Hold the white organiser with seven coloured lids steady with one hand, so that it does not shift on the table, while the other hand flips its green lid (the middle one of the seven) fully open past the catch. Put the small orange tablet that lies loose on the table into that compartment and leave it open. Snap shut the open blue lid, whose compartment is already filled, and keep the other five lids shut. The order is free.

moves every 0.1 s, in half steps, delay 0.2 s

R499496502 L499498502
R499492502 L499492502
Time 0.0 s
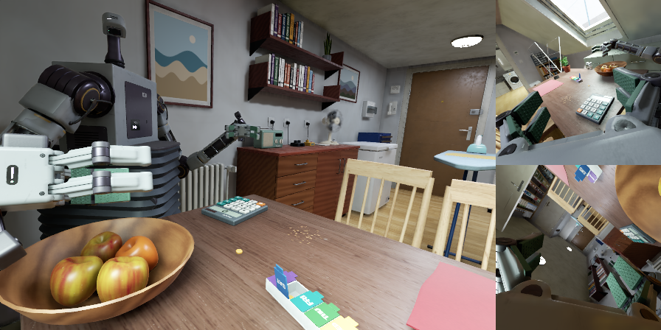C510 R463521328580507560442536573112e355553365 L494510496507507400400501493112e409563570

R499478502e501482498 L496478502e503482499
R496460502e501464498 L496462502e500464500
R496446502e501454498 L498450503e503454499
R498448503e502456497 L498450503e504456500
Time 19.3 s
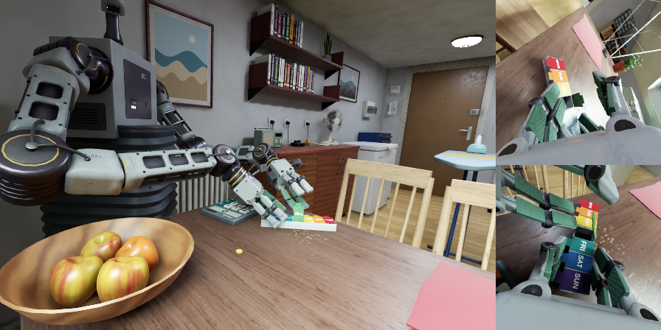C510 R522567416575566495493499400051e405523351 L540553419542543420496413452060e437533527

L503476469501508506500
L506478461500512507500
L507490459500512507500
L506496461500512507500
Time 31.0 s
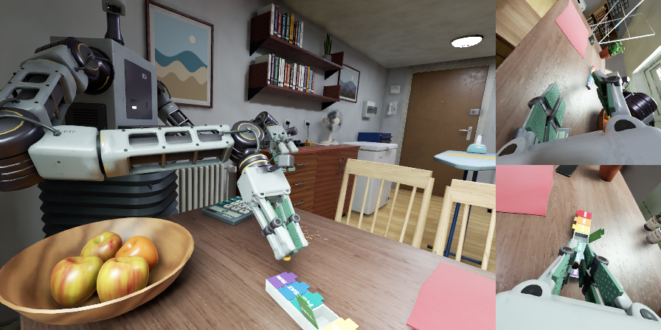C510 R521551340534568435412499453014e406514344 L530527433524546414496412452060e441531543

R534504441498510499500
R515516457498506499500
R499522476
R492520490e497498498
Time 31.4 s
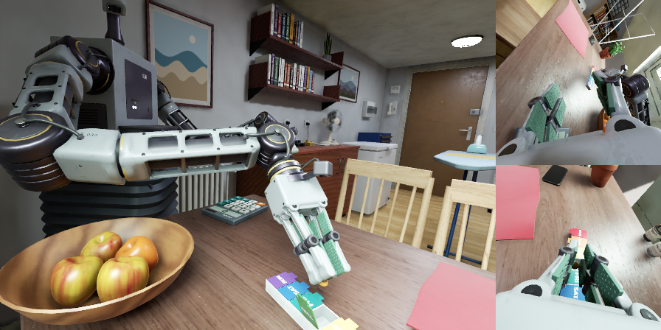C510 R529553326529567432408499460014e413515348 L530527433524546414496412452060e441531543

R491510499e498498499
R494500501
hold
hold
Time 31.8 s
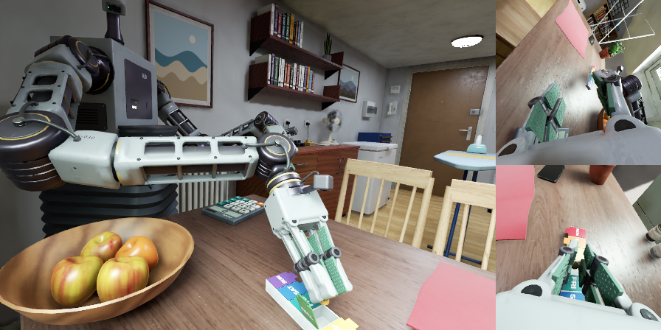C510 R528556325529567432408499460014e411515347 L530527433524546414496412452060e441531543

R497502501
R498506499
R498510499
R497512498
R497512498
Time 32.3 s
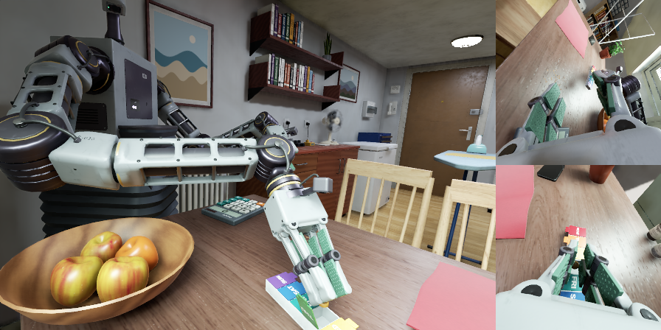C510 R528558324529567432408499460014e412515347 L530527433524546414496412452060e441531543

R497508501501500498507
R497502501
hold
hold
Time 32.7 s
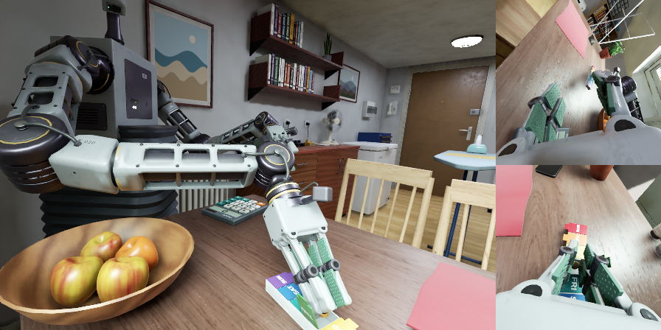C510 R528561324530567432408500460014e411516348 L530527433524546414496412452060e441531543

hold
hold
hold
hold
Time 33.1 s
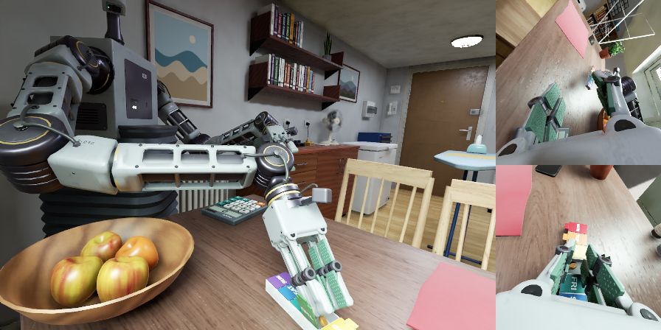C510 R528561324530567432408500460021e411516348 L530527433524546414496412452060e441531543

hold
hold
R498494503
R498484503
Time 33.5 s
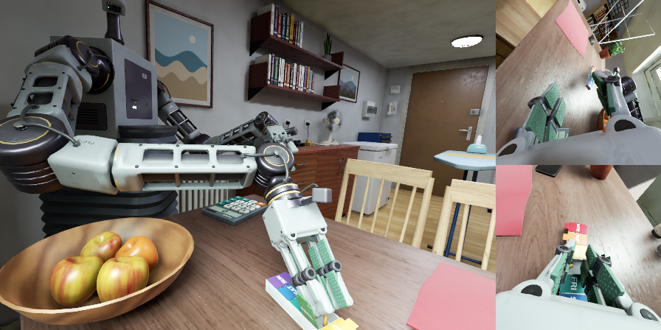C510 R528561324530567432408500460021e411516348 L530527433524546414496412452060e441531543

R501472503
R507458507
R512450510500500500529
R512442515
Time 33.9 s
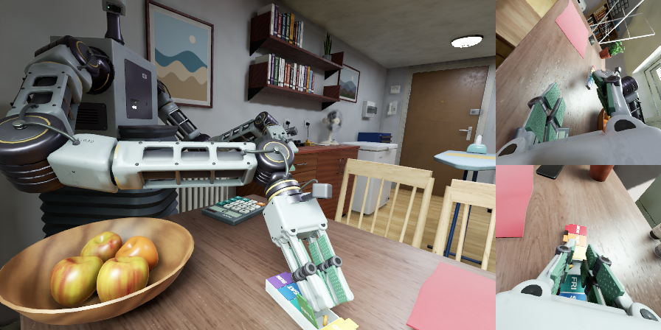C510 R528558324530567432408500460021e412515347 L530527433524546414496412452060e441531543

R511436516
R512426519
R512420519e531482503
R508436514e527482503
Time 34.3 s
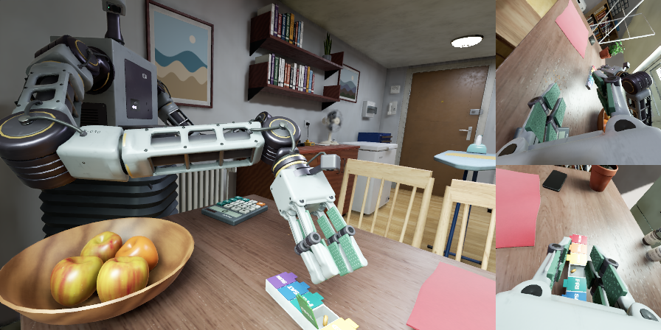C510 R532545327530567432408500460050e416513348 L530527433524546414496412452060e441531543

R504458509
R500480504
R499492502
hold
